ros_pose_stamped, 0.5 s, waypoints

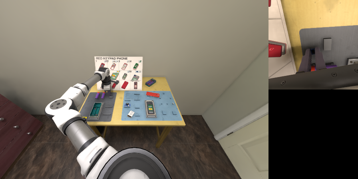R 813 219 15, 0 1 -100, -99 -16 -1, 11. Base. Head 0 43. Camera 253 0 587, 73 0 -68, 0 -100 0
pose: {position: {x: 0.8125, y: 0.2189, z: 0.0146}, orientation: {x: -0.762, y: 0.647, z: 0.000, w: 0.004}}
gripper: {position: 0.0114}
base: {forward: 0.0000, left: 0.0000, turn_left: 0.000}
head: {pan: 0.000, tilt: 0.751}

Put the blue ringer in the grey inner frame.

pose: {position: {x: 0.7991, y: 0.1815, z: 0.0559}, orientation: {x: -0.755, y: 0.656, z: 0.000, w: 0.004}}
gripper: {position: 0.0098}
base: {forward: 0.0001, left: 0.0000, turn_left: 0.000}
